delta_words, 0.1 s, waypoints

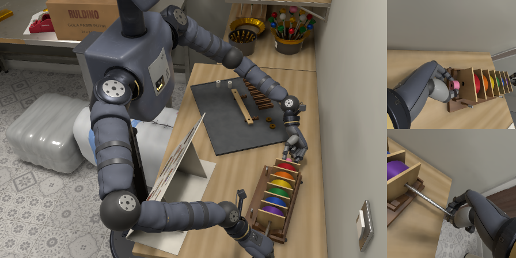R 151 1100 567, -1 100 -1, 93 0 -36, 5, tips 15 37 124, 24 57 125, 6 57 125, -10 43 56, -22 42 51. L 314 1104 955, -56 41 -72, -80 -50 34, 11, tips 15 -28 124, 15 -64 126, 6 -45 63, -10 -43 56, -22 -42 51. Base. Camera 1170, -3 69 72, 100 4 0

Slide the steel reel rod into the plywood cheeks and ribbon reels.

R right 11 away 28 tipaway 1 cw 2 close 5t500512496i499494498m500493497r500499500l501498501 L up 1 close 11t501488497i501513496m500500500r500501500l501502501 B500500500
